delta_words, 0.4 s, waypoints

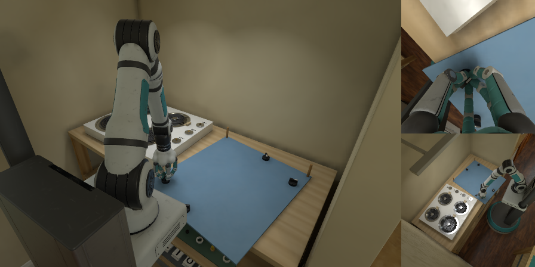R -143 724 840, 0 100 0, 84 0 -54, 8, tips 0 -10 146, 14 -4 145, 5 10 146, -8 14 145, -13 -7 144. Base. Camera 761, 1 51 86, 100 -2 0

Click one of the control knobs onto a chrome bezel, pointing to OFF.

R left 3 up 30 away 12 cw 2 close 8t500511494i488502493m495484490r502490495l507508495
